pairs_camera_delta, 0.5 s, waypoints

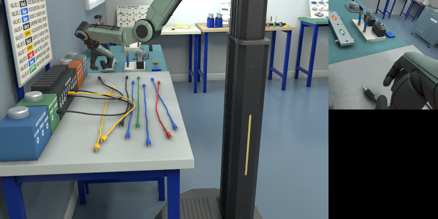R -341 -210 1878, -20 86 48, 77 -17 62, 13, tips 22 34 129, 23 78 131, 8 53 89, -13 49 80. Base. Camera 1357, -1 -94 -35

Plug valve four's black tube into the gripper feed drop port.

position x=-9 y=+48 z=+35 rotation rx=+0.8 ry=+0.1 rz=+0.6 grip=+1 thumb thumb_x=+0 thumb_y=+0 thumb_z=+0 index index_x=+0 index_y=+0 index_z=+0 middle middle_x=+0 middle_y=+0 middle_z=+0 ring ring_x=+0 ring_y=+0 ring_z=+0 | base forward=+0 left=+0 turn_left=+0.0
